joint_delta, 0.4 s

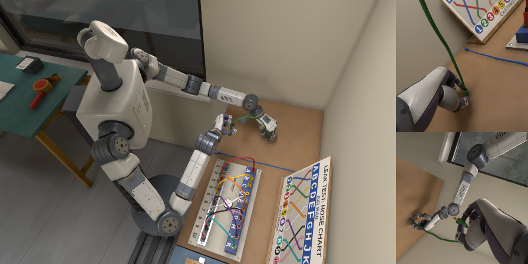R joints 30 29 -44 123 49 -48 -76, 502 32 263, 84 35 -42, -39 92 0, 2, tips 19 34 106, 19 57 107, 7 46 62, -10 43 56, -22 42 50. L joints 40 19 -39 60 54 -43 -24, 689 131 23, 12 -9 -99, -79 59 -15, 11, tips 15 -29 124, 15 -65 125, 7 -43 74, -10 -40 66, -21 -39 59. Torso joints 848. Base. Camera 444 -677 1203, -9 58 -81, 100 4 -8

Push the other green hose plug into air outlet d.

R500499500500499500500498t501511495i503488493m500500500r500501499l501499501 L523483473497416455572500t500500500i500500500m500501500r500500500l500500500 B500500500
